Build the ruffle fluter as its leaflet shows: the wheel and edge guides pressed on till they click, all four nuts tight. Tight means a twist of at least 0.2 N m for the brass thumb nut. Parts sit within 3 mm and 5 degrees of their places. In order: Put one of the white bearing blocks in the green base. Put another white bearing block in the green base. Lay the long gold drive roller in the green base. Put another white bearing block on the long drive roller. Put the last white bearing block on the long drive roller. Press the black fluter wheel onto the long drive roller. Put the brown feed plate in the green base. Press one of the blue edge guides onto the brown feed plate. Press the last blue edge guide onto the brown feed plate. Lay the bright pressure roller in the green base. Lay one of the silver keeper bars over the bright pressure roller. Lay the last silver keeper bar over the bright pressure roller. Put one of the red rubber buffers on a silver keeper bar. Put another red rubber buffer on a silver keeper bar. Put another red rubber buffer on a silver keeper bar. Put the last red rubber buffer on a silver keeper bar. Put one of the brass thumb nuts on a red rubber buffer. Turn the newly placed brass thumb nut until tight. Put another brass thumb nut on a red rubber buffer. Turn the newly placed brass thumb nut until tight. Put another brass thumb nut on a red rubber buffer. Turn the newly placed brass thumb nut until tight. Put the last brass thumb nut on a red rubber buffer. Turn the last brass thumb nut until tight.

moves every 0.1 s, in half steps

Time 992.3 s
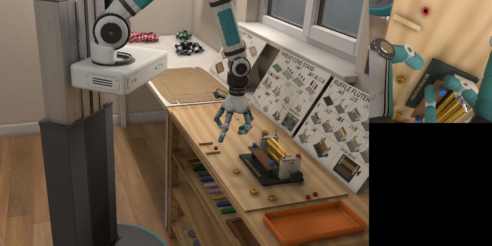C524 R551673623500600500599500486040t500472632i613463629m516523633r484522633l388464629e509517617

R418570564500452500500
R434564549500460500500
R457546530502474500500
R475528516502488500500
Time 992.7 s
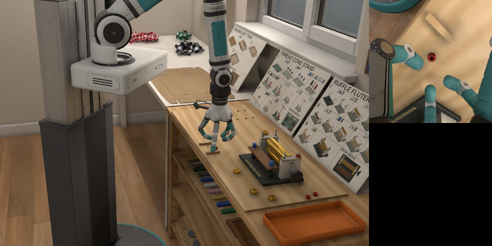C524 R539686632500600500599500512040t500472632i613463629m516523633r484522633l388464629e514524626

R488512505502496500500
R496502502500498500500
hold
hold
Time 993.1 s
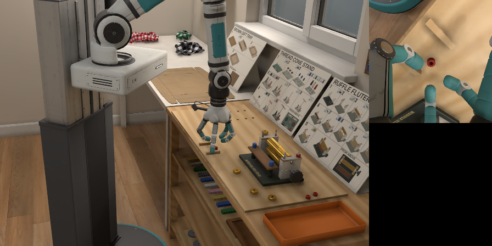C524 R538687633500600500599500513040t500472632i613463629m516523633r484522633l388464629e515525628

R500508498t500502500m499498500r501499500
R500518498t500505500m497496500r503496500
R498532500m497496500
R498540502502502500500t500504500m497496500r503496500
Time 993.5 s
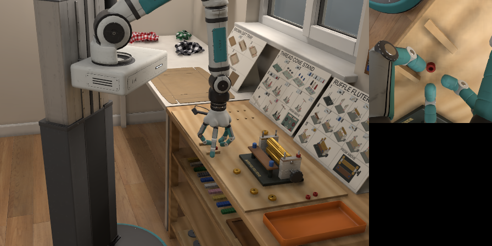C524 R538692633500600500599500513031t500476632i613463629m514519633r486519633l388464629e517529628

R500534500t500504500m497496500r503496500
R500522498t500504500m497496500r503496500
R498510500t500504500m497496500r503496500
Rt500504501m497496500r503496500
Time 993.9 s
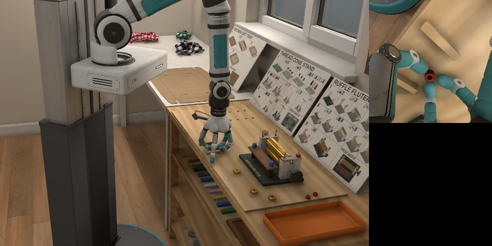C524 R539697633500600501599500512020t500481632i613463629m510514632r489514632l388464629e521534629

Rt500504500m497496500r503496500
Rt500504500m497496500r503496500
Rt500505500m497496500r503496500
Rt500502500m497496500r503496500
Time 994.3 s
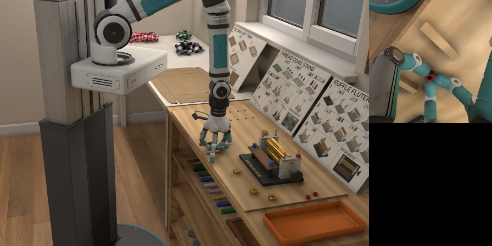C524 R539697634500600501599500512011t500486633i613463629m507511633r492510633l388464629e521534629

Rt500501499i499500501m499499499r501499499
Rt500504496i496501504m498497496r503497496l504501503
R496500498t500508494i494502505m496495494r504495494l506502505
R498484498i494502505l506502505
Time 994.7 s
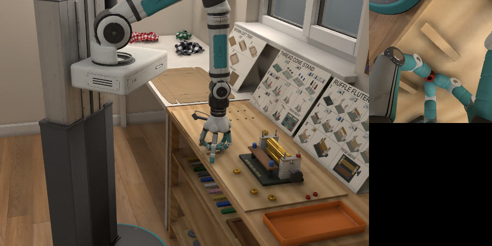C524 R538697633500600501599500512008t500487631i608465633m507510631r493509631l391465632e521534629

R500464498i494502505m496494496r504495496l506502505
R512440497500506500500i494502505l506502505
R527420491500514500500i494502505l506502504
R557410484500524500500i494502504r505495496l506502504
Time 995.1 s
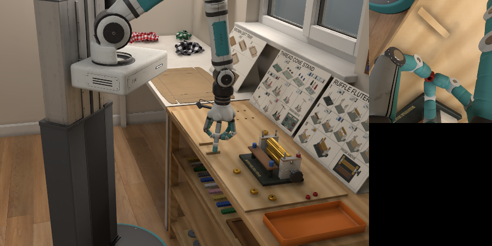C524 R543682632500600501600500505008t500487631i602467639m506509631r492509631l399467638e515524626

R584410478500534500500i495502503l506502504
R608418473500544500500l507502504
R622428470500550500500i496502503r505496496l507502504
R625452468498552500500i495502503l506502503
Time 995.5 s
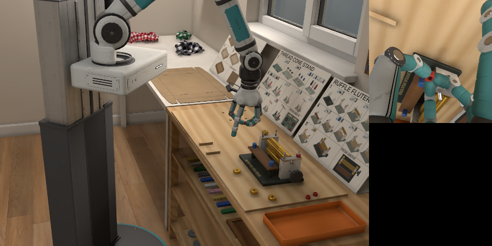C524 R568666626500600501596500471007t500487631i596469642m506509631r493509631l406469643e510518620

R621478468498552500500i496501502l505502503
R606496472500544500500
R584504478500536500500i499500500
R555512485500524498500i498501501
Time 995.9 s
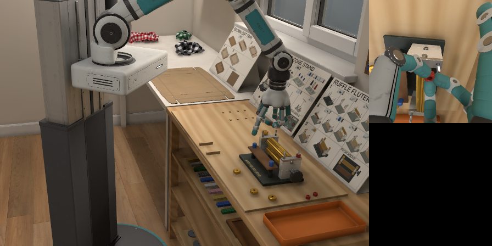C524 R590666621499600500582501443007t500487631i592470644m507509631r493509631l410471645e519528616

R527516493500512498500
R510510497i497501501l501500500
hold
R498498498500500498500
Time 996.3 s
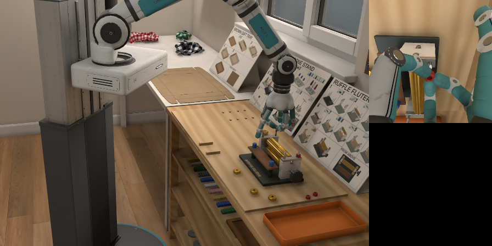C524 R592668620500600500580500440007t500487631i589471645m507509631r493509631l411471645e521532616

hold
hold
hold
R500498498500500498500
hold
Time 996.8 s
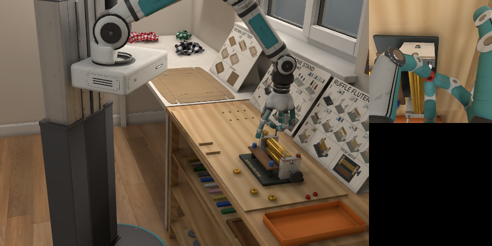C524 R592668620501600500580499440007t500487631i589471645m507509631r493509631l411471645e521531616

hold
R498502500
R498508500502500500500
R498510498
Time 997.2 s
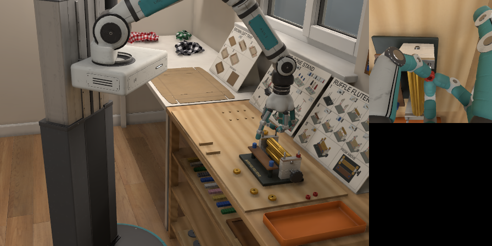C524 R592669620501600501580500440007t500487631i589471645m507509631r493509631l411471645e521532616

R498510498
R498510498
R498510498t500507496m495495496r506496496
R498508498
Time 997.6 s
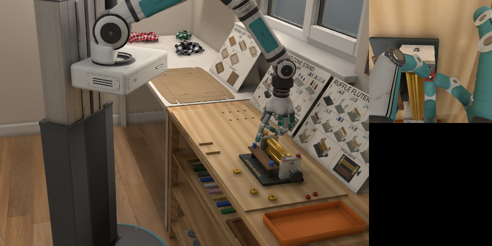C524 R592672620501600501580500440008t500487632i589471645m507509632r493509632l411471645e522534616

R498508500
R498508500
R498510498
R498510498
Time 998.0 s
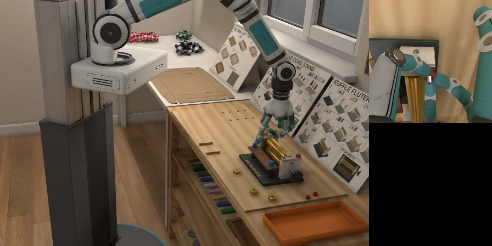C524 R592674620501600501580500440008t500487632i589471645m507510632r493509632l411471645e523535616

R498508498
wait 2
R498498498
hold
Rm495494494r507495494
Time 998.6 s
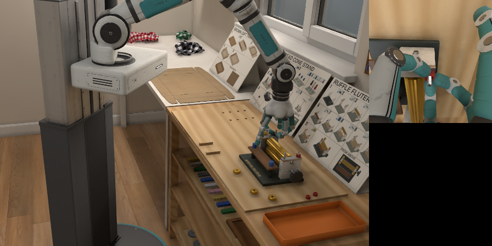C524 R592675620501600501580500440008t500487632i589471645m507510632r493509632l411471645e524536616

hold
hold
hold
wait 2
Rt500505496m496495496r504496496
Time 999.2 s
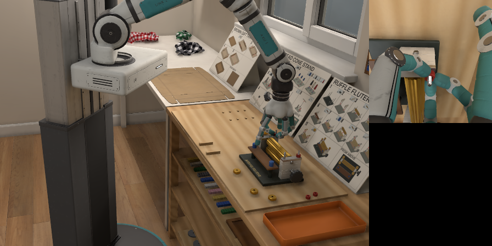C524 R592675620501600501580500440009t500487632i589471645m507510632r493509632l411471645e524536616

R498500500t500502499m499498499r501499499
Rt500499500m500501500r500501500
hold
R498502498t500499500m501501500r500501500
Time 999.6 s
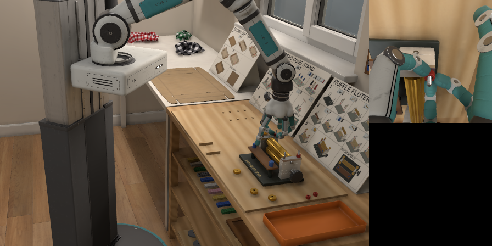C524 R592675620501600501580500440011t500485632i589471645m507511632r492511633l411471645e524536616

R498498498t500499500m501501500
R498486498t500496500i502499499m503504500r498503499l498499499
R498470498t500494500i510497495m504506500r496506499l490497495
R498448496500502500500i513496492m503504500r496505500l484495491
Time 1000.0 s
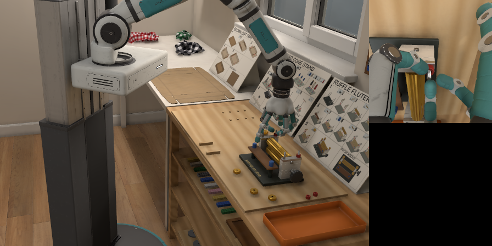C524 R592671620501600501580500440021t500480632i595469642m510515632r490514632l405469642e523534616

R501436488500504500500t500498501i513496492r498503501l485495490
R509450467500510500500i512496491l487496490
R516474442500516500500t500501500i509497493l491497493
R528490415500524500500i507497494
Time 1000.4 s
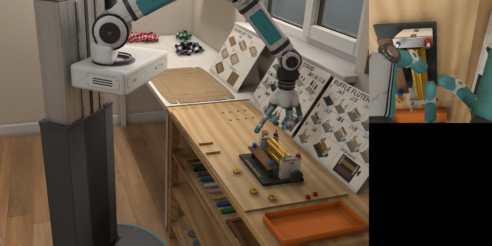C524 R595662611501600501574500433024t500480633i608465633m511516632r488516633l389464631e520529612

R534496392500532500500i505498496l497499497
R534498380500536500500
R536498378498536500500
R538500378498536500500
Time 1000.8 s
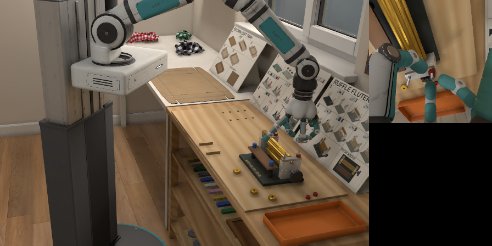C524 R604662585500600500554500416024t500480632i613463629m511516632r488516633l388464629e523536600

R538504380500536500500
R537520384500534500500
R532540392498532498500
R524560415498524498500
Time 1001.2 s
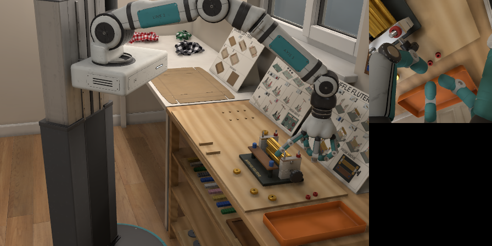C524 R612668561500600500531500405024t500480632i612463629m511516632r488516633l388463629e527551587

R516572442500516498500
R509574469500510498500
R503568488
R500550498
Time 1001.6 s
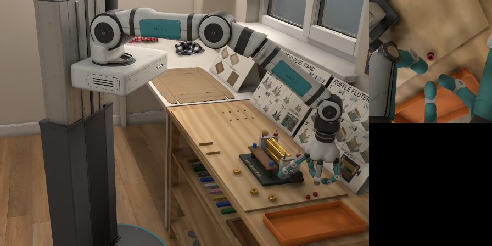C524 R614684555500600500525500403024t500480632i612463629m511516632r488516633l388463629e529570583

R498532500
R498514500
hold
hold
hold
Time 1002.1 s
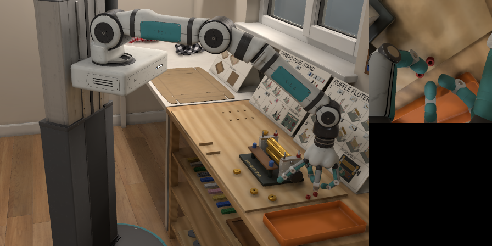C524 R614687555501600500525500403024t500480632i612463629m511516632r488516633l388463629e529574583

R498506500
R498516500
R496530502
R496540502
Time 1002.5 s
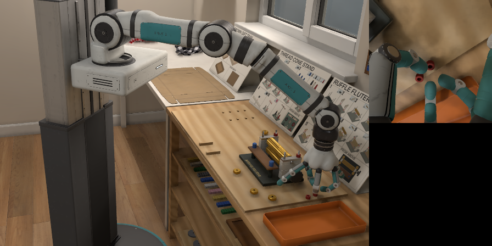C524 R614691555500600500525500403024t500480632i612463629m511516632r488516633l388463629e530577583

R498534500498500500500
R498522500
R498508500500500500500
hold
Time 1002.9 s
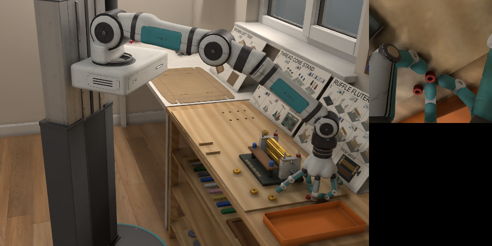C524 R614697555500600499525499403024t500480632i612463629m511516632r488516633l388463629e530584583

hold
Rt500501500m499499500r501499500
Rt500505500m497496500r503496500
hold
Rt500504500m497496500r503496500
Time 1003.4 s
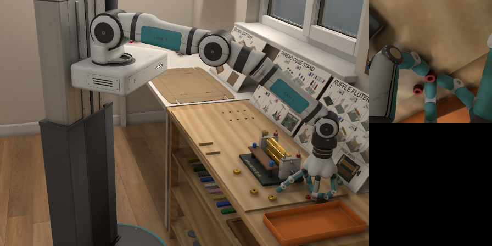C524 R614697555500600500525500403016t500484632i612463629m509513632r490513632l388463629e530584583

Rt500504500m497496500r503496500
Rt500504500m497496500r503496500
R496500500t500501499m500499499r501499499
Rt500504496i497501503m498497496r502497496l502501502
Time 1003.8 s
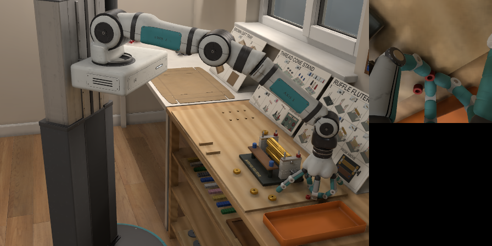C524 R614696555500600499525499403011t500486633i612463629m508511633r492511633l388463629e530584583

Rt500507494i494502505m496495494r504495494l504501504
Rt500507494i494502505m496494495r504494495l506502505
Rt500507495i494502505l506502505
Rt500506496i494502505l506502505
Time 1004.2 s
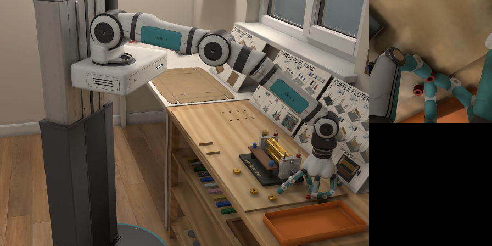C524 R614697555500600500525500403008t500488631i608465633m507510631r493510631l392465633e530584583

Ri494502505l506502505
Ri494502505l506502505
hold
R498498498i494502505l506502505
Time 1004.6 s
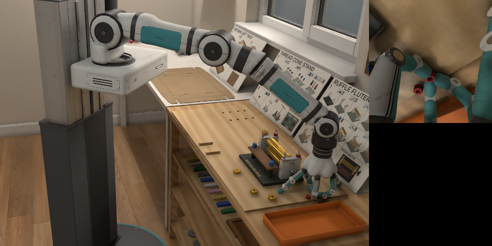C524 R614696555500600500525500403008t500488631i607465635m507510631r493510631l394465635e529584583

R498488498i493502505
R496472500
R494444503l506502504
R491420507
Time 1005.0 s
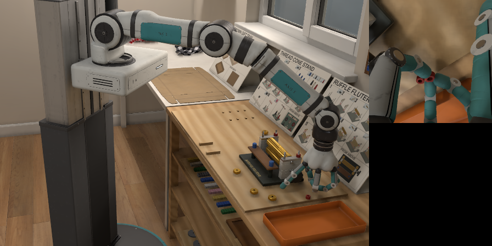C524 R614688555500600500525499403008t500488631i596468642m507510631r493510631l401468640e530576583

R474410521500498500500
R455412535r504495496l503501502
R441420550
R431430559500498502500
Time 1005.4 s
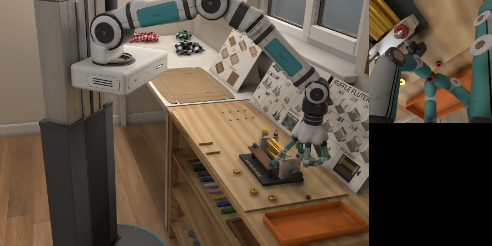C524 R604671564501600499526499403008t500488631i596469643m507510631r493510631l404469642e526549587

R429448559
R435472555
R450496541502498502500
R468510523
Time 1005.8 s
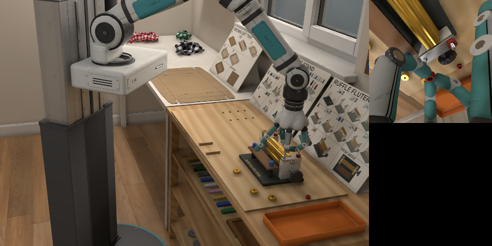C524 R592666575500600500527500404008t500488631i596469643m507510631r493510631l404469643e520533592

R485512510
R494506505
hold
hold
hold
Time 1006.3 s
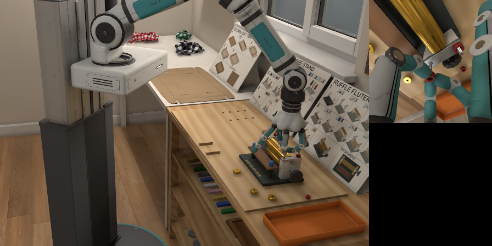C524 R591668576500600500527500404008t500488631i596469643m507510631r493510631l404469643e520533593

R498498498m496496497
hold
R498500498
R500500498500500498500
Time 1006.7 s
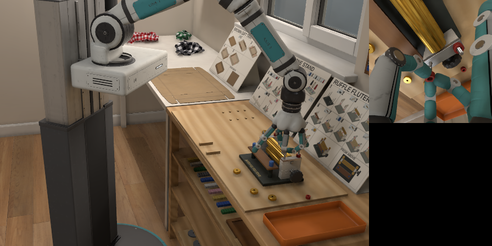C524 R591668576500600500527500404008t500488631i596469643m507510631r493510631l404469643e520533593

R500502498
R498506500
R496508500
R498508498
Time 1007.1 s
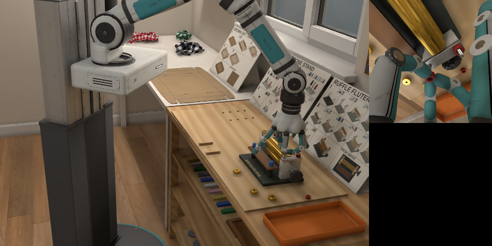C524 R591669576500600500527500404008t500488631i596469643m507510631r492510631l404469643e521534593

R498510498
R498512498
R498510498
R498510498
